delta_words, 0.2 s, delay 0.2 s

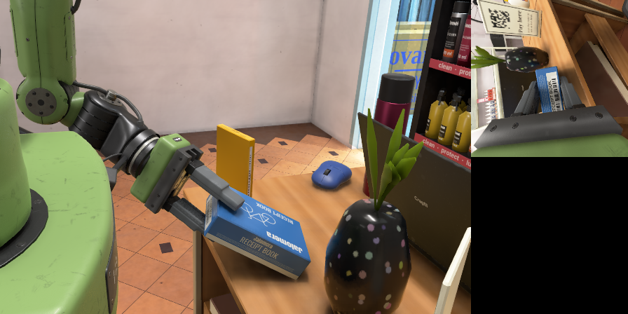R -7 304 514, 81 44 -40, -48 87 -2, 44. Camera 1043, 1 39 92, 100 -3 0

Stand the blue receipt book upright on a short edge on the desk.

R right 0 tipaway 0 close 13
